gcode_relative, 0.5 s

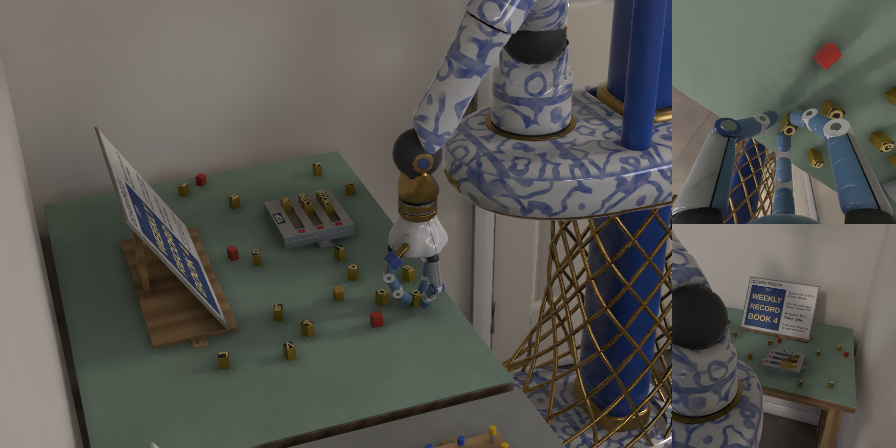R 371 234 23, 0 0 -100, 24 -97 0, 18, tips 0 -17 147, 15 8 147, -16 9 147. Base. Camera 915 1582 990, -25 -83 -50, -95 32 -5

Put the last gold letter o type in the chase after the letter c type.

G91 G1 X0.0 Y0.0 Z0.0 A0.0 B0.0 C0.0 S0.0
M100 (thumb) 0.0 7.1 -3.6
M100 (index) -7.7 -5.2 -5.9
M100 (middle) 9.5 -5.8 -5.5
